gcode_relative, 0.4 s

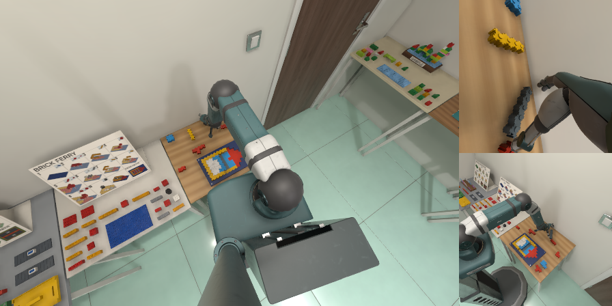R 674 104 49, 30 -34 -89, 74 67 -1, 96, tips 15 -20 119, 22 113 120, 4 114 120. Base. Camera -2 157 994, 40 -11 -91, -27 -96 0

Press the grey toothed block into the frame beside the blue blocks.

G91 G1 X-2.1 Y-0.1 Z-1.2 A-6.4 B-5.4 C7.2 S96.0
